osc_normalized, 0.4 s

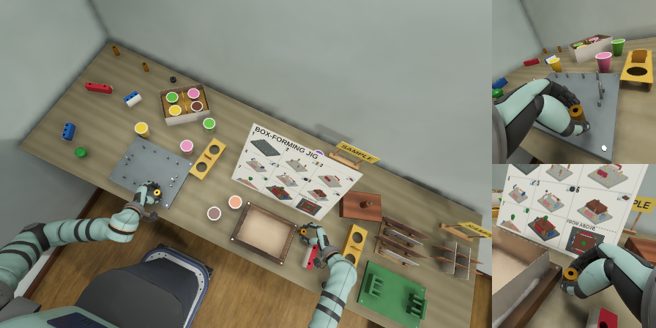R 548 -413 34, -6 61 -79, 100 10 0, 14, tips 13 24 104, 17 51 105, 3 52 105. L 441 138 50, 39 -32 -87, -70 -71 -5, 30, tips 13 -18 105, 18 -60 105, 4 -61 106. Base. Camera 381 -138 964, 32 3 -95, 42 -90 11

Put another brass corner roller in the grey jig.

[0.152, 0.167, 0.236, 0.002, 0.004, 0.021, 1.00, 0.000, 0.000, 0.000, 0.000, 0.000, 0.000, 0.000, 0.000, 0.000, 0.016, 0.114, 0.201, -0.012, -0.005, 0.055, 0.23, 0.000, 0.000, 0.000, 0.000, 0.000, 0.000, 0.000, 0.000, 0.000, 0.000, 0.000, 0.000]
